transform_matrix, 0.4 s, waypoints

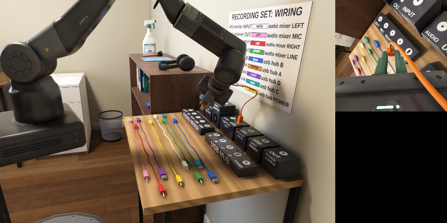R 594 -219 890, 25 67 -70, 53 -70 -48, 15. Base. Camera 19 -835 1153, 52 79 -34, 84 -55 0
matrix: 0.809 0.533 0.248 0.594 0.255 -0.699 0.668 -0.219 0.529 -0.477 -0.701 0.890; gripper: 0.015
base: 0.000 0.000 0.000

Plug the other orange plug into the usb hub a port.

matrix: 0.394 0.889 0.235 0.588 0.591 -0.441 0.676 -0.285 0.704 -0.128 -0.699 0.877; gripper: 0.000
